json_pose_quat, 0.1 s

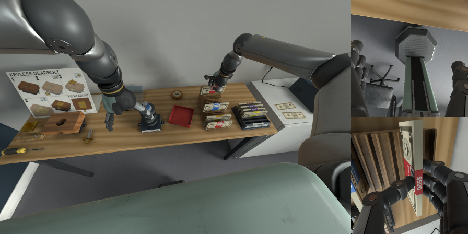R 658 -364 169, 31 -3 -95, 95 -5 32, 5, tips 0 0 141, 23 23 149, 0 23 149, -23 23 150. L 397 107 312, 0 0 -100, 0 -100 0, 126, tips 0 76 145, 23 -74 147, 0 -74 147, -23 -74 147. Base. Camera 127 -14 678, 57 -10 -82, -18 -98 0
{"right": {"position": [0.658, -0.364, 0.169], "rotation": [0.121, 0.718, 0.677, 0.105], "gripper": 0.005, "thumb": [0.000, 0.000, 0.141], "index": [0.023, 0.023, 0.149], "middle": [0.000, 0.023, 0.149], "ring": [-0.023, 0.023, 0.150]}, "left": {"position": [0.397, 0.107, 0.312], "rotation": [0.001, -1.000, 0.000, 0.001], "gripper": 0.126, "thumb": [0.000, 0.076, 0.145], "index": [0.023, -0.074, 0.147], "middle": [0.000, -0.074, 0.147], "ring": [-0.023, -0.074, 0.147]}, "base": [0.000, 0.000, 0.000]}

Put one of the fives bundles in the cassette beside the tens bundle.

{"right": {"position": [0.655, -0.367, 0.195], "rotation": [0.121, 0.718, 0.677, 0.106], "gripper": 0.000, "thumb": [0.000, 0.006, 0.138], "index": [0.023, 0.018, 0.148], "middle": [0.000, 0.017, 0.147], "ring": [-0.023, 0.019, 0.149]}}
